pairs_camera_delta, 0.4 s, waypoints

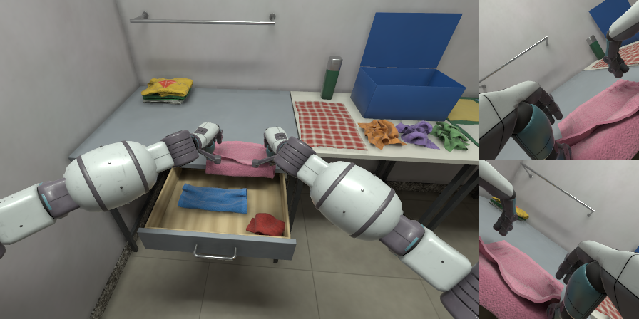R 111 -25 848, -1 39 92, -5 -92 39, 50, tips 21 22 153, 30 93 154, 6 93 154. L -93 -42 864, 10 40 91, -21 90 -37, 50, tips 21 -23 153, 30 -93 155, 6 -93 155. Base. Head 5 40. Camera 1362, 0 -77 -64

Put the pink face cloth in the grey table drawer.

R: position x=-1 y=-18 z=-15 rotation rx=+4.7 ry=-0.1 rz=+0.1 grip=+1 thumb thumb_x=+0 thumb_y=+0 thumb_z=+0 index index_x=+0 index_y=+0 index_z=+0 middle middle_x=+0 middle_y=+0 middle_z=+0 | L: position x=+0 y=-18 z=-14 rotation rx=+5.0 ry=+0.7 rz=-0.8 grip=+1 thumb thumb_x=+0 thumb_y=+1 thumb_z=+0 middle middle_x=+0 middle_y=+0 middle_z=+0 | base forward=+0 left=+0 turn_left=+0.0 | head pan=+0.0 tilt=-0.1
